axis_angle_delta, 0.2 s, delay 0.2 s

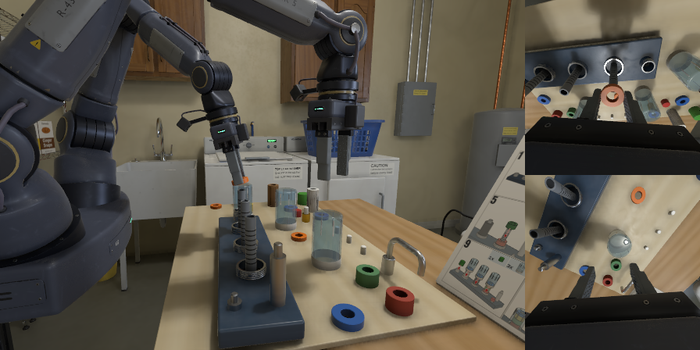R 571 -212 202, 0 0 -100, 86 52 0, 57. L 430 -45 169, 23 -8 -97, 32 95 0, 37. Base. Camera 315 -646 280, 27 95 -17, 96 -27 0

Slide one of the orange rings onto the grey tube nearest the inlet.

right position: 0.0 0.0 0.0
left position: 0.2 0.0 -1.5; rotation: 0.27 0.96 0.01 1.1; gripper: 0.0
base: 0.0 0.0 0.0
